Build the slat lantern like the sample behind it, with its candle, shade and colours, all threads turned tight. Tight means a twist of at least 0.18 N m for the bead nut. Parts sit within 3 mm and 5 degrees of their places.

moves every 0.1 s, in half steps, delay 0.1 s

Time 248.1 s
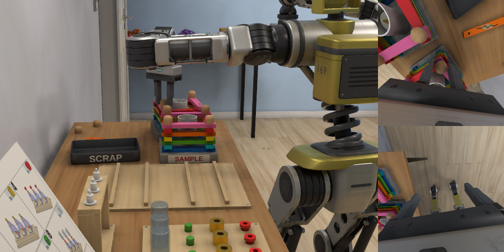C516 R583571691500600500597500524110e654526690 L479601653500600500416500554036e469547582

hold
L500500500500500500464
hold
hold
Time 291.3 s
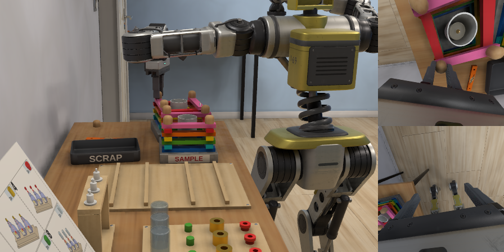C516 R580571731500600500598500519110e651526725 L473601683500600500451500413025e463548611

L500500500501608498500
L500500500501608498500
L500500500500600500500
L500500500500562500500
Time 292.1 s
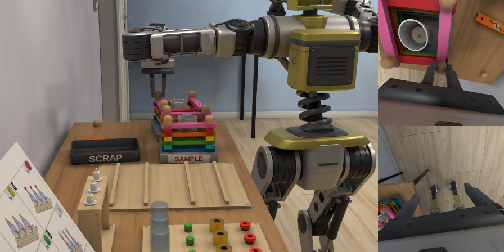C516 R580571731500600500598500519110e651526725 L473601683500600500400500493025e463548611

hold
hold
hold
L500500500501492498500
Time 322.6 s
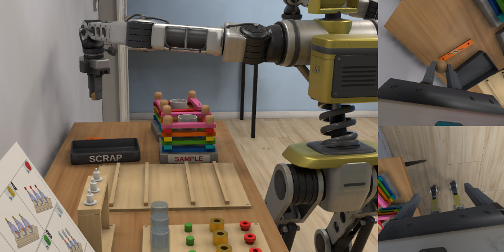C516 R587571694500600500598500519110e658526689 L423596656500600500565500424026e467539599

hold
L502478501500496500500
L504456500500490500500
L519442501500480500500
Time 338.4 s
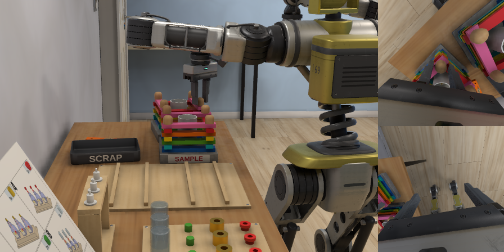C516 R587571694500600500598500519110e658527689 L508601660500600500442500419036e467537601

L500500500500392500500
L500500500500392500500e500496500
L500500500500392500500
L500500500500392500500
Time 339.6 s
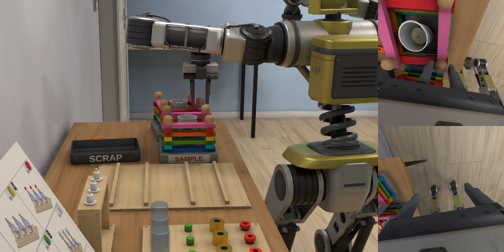C516 R587571694500600500598500519110e658527689 L508600660500600500597500524036e467537601

L500500500500392500500
L500500500500392500500e500494500
L500500500500392500500
L500500500500392500500
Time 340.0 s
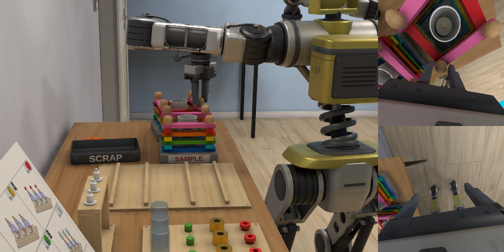C516 R587571694500600500598500519110e658526689 L508600660500600500549500587036e467537601

L500502500500392500500
L500500500500392500500
L500500500500392500500e499498497
L500500500500416500500
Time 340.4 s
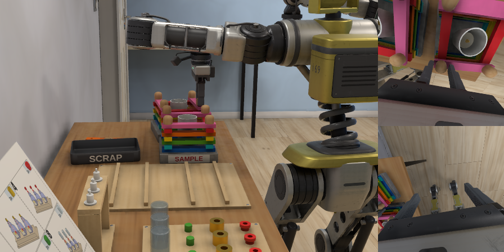C516 R587571694500600500598500519110e658526689 L509601660500600500470500595036e467537601

L500500500500460500500
L500500500500490500500
hold
L500500500500500500464
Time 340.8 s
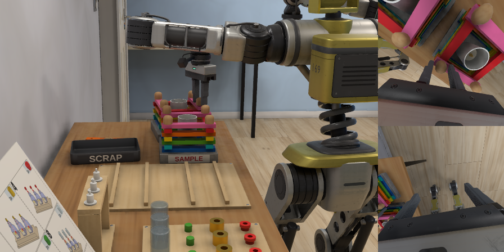C516 R587571694500600500598500519110e658526689 L508601660500600500445500583036e467537601

hold
hold
hold
L500500500500526500500
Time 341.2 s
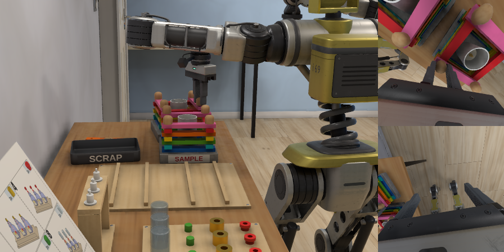C516 R587571694500600500598500519110e658526689 L508601660500600500444500583025e467537601

L500500500500568500500
L500500500500598500500
L500500500500606500500e499498497
L500500500500608500500
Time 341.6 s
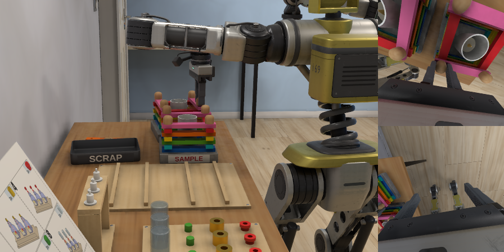C516 R587571694500600500598500519110e658526689 L508601660500600500495500600025e467537601

L500500500500608500500
L500500500500608500500e499498497
L500500500500608500500
L500500500500608500500
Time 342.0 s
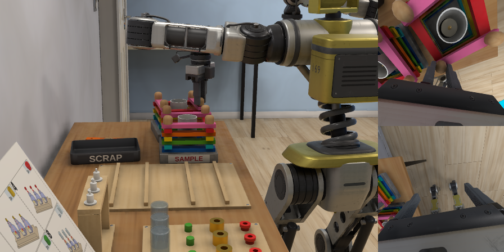C516 R587571694500600500598500519110e658526689 L508601660500600500561500579025e467537601

L500500500500608500500
L501500498500608500500e502496501
L501500498501608498500
L501500498500608500500
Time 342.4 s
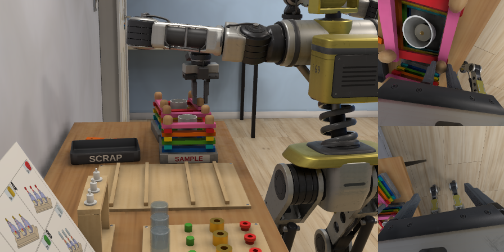C516 R587571694500600500598500519110e658527689 L509601660500600500599500510025e467537601

L500500500500608500500
L500500500500610500500
L498500499500608500500e502494501
L498500499500608500500
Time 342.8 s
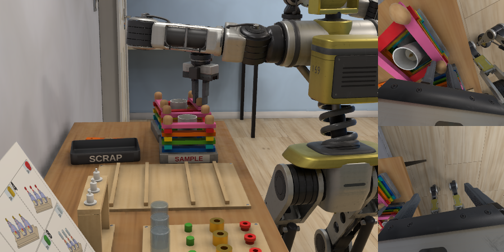C516 R587571694500600500598500519110e658527689 L509601660500600500568500427025e467537601

L498500499500608500500
L498500499500608500500
L500500500500608500500
L498500499500608500500
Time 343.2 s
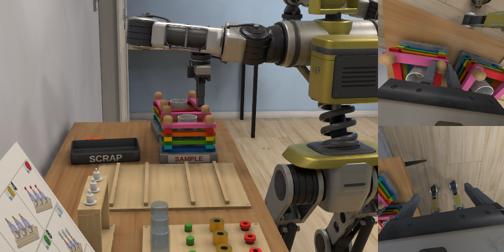C516 R587571694500600500598500519110e658527689 L509601660500600500494500400025e467538601

L498500499500608500500e500498500
L498500499500608500500
L500500500500608500500
L500500500500608500500
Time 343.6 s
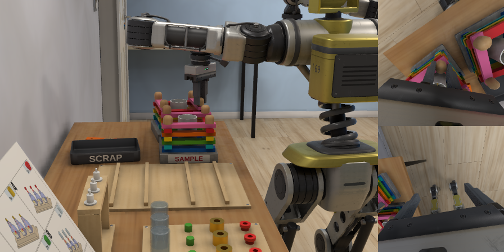C516 R587571694500600500598500519110e658526689 L509601660500600500430500428025e467537601

L500500500500608500500e499498497
L500500500500608500500
L500500500500608500500
L500500500500584500500
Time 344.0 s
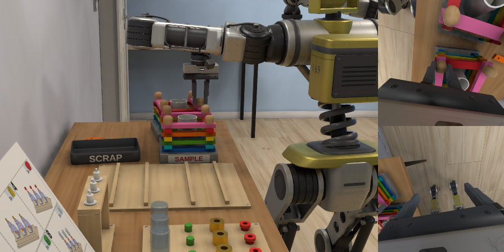C516 R587571694500600500598500519110e658526689 L509601660500600500401500511025e467538601

L500500500500542500500
hold
hold
L500500500501500498510
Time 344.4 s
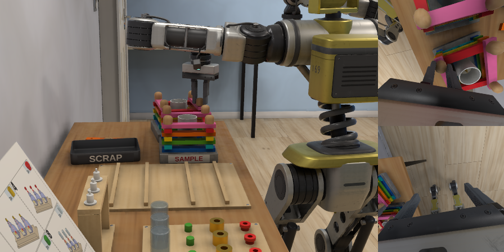C516 R587571694500600500598500519110e658526689 L508601660500600500408500539026e467538601

hold
hold
hold
L500500500500492500500
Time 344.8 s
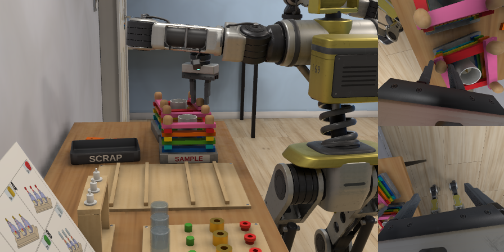C516 R587571694500600500598500519110e658526689 L509601660501600500408501539036e467538601

L500500500499454502500e502492505
L500500500499414502500
L500498500500396500500
L500500500500392500500
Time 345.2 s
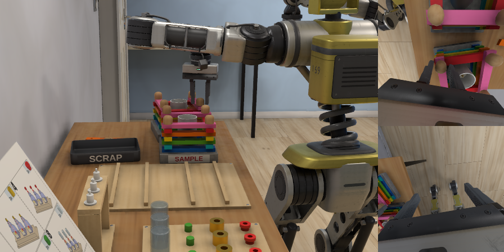C516 R587571694500600500598500519110e658527689 L509601660500600500400500506036e467537601

L500500500500392500500e500496500
L500500500500392500500
L500500500500392500500
L500502500500392500500
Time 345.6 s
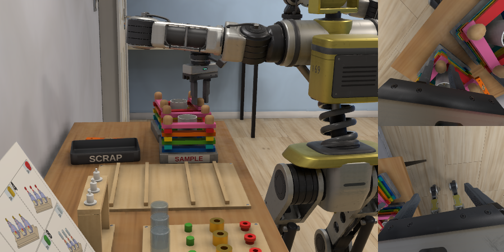C516 R587571694500600500598500519110e658526689 L509601660500600500427500432036e467537601

L500500500500392500500
L500500500500392500500e499494497
L500500500500392500500
L500500500500392500500
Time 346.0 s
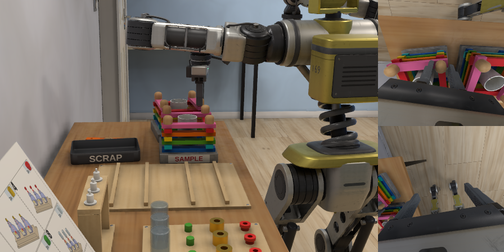C516 R587571694500600500598500519110e658526689 L508601659500600500499500400036e467537601

L500500500498392499500
L500500500498392499500
L500500500500392500500
L500500500500392500500e501494498
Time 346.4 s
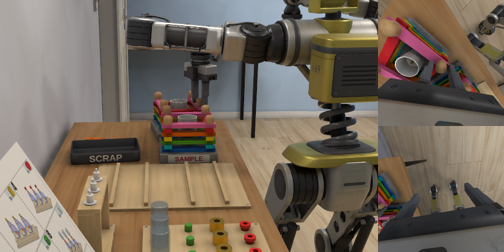C516 R587571694500600500598500519110e658526689 L508601660500600500572499431036e467538601

L500500500500392500500
L499498502500392500500
L500500500500392500500
L500500500500392500500
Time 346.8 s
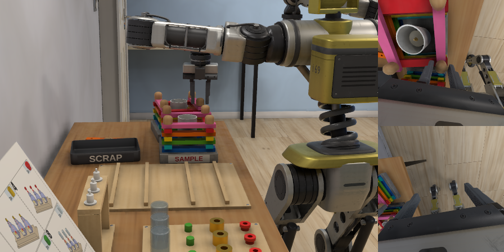C516 R587571694500600500598500519110e658526689 L508601660500600500599500515036e467537601

L500500500500392500500
L500500500500392500500e499494497
L500500500500392500500
L502500501500392500500
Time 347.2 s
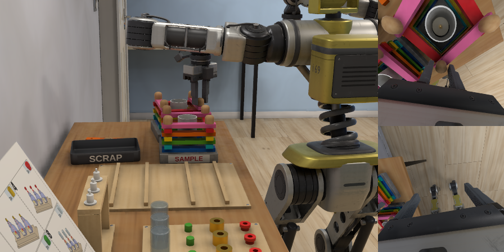C516 R587571694500600500598500519110e658526689 L508601660500600500565500576036e467537601

L500502500500392500500
L500500500500392500500
L500500500500392500500e499498497
L500500500500400500500
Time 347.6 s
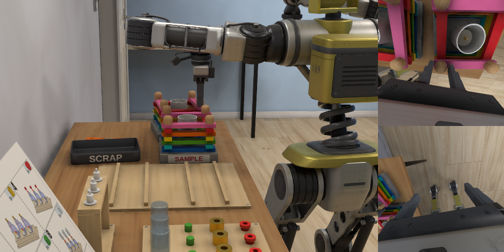C516 R587571694500600500598500519110e658526689 L509601660500600500480500598036e467537601

L500500500500438500500
L500500500500478500500
hold
L500500500500500500464
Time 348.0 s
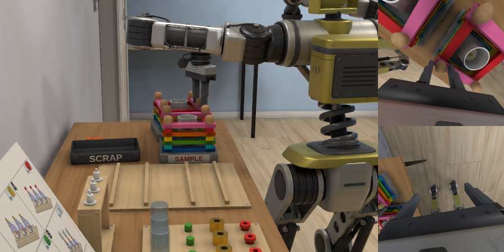C516 R587571694500600500598500519110e658526689 L509601660500600500445500583036e467537601

hold
hold
hold
L500500500500508500500
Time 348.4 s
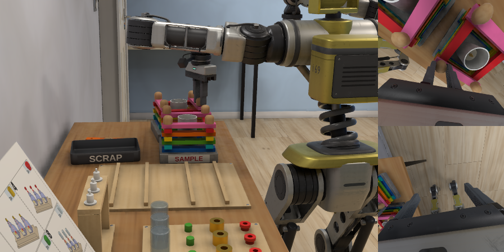C516 R587571694500600500598500519110e658526689 L509601660500600500445500583025e467537601

L500500500500546500500
L500500500500586500500
L500500500500604500500e499498497
L500500500500608500500
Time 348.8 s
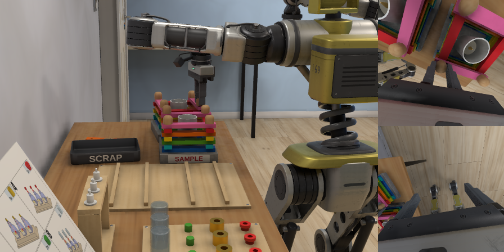C516 R587571694500600500598500519110e658526689 L509601660500600500475500597025e467538601

L500500500500608500500
L500500500500608500500e499498497
L500500500500608500500
L500500500500608500500
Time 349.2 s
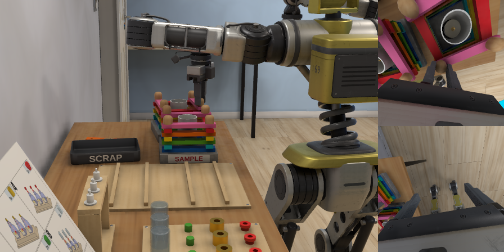C516 R587571694500600500598500519110e658526689 L509601660500600500561500579025e467537601

L500500500500608500500
L500500500500608500500e499498497
L500500500500608500500
L500500500500608500500
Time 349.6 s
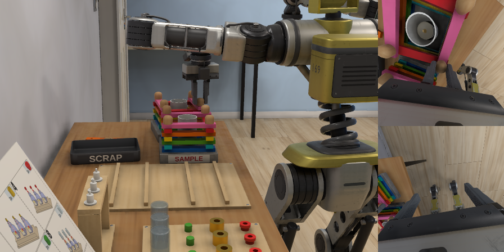C516 R587571694500600500598500519110e658526689 L509601660500600500600500510025e467537601

L500500500500608500500
L500500500500608500500e502494501
L500500500500608500500
L500500500500608500500
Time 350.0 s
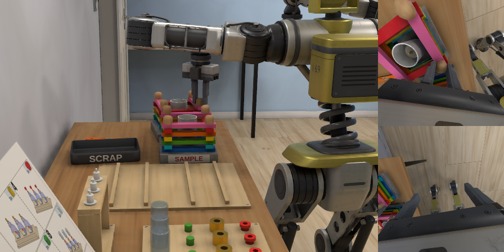C516 R587571694500600500598500519110e658526689 L509601660500600500582500443025e467537601

L500500500500608500500
L500500500500608500500
L500500500500608500500
L500500500500608500500e500494500
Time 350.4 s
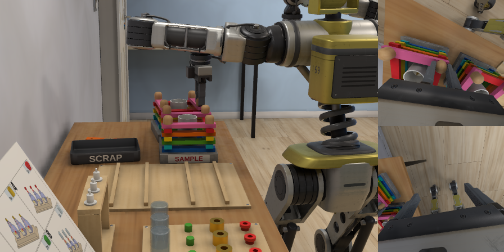C516 R587571694500600500598500519110e658527689 L509601660500600500505500400025e467538601

L500500500500608500500
L500500500500608500500
L500500500500610500500
L500500500500610500500
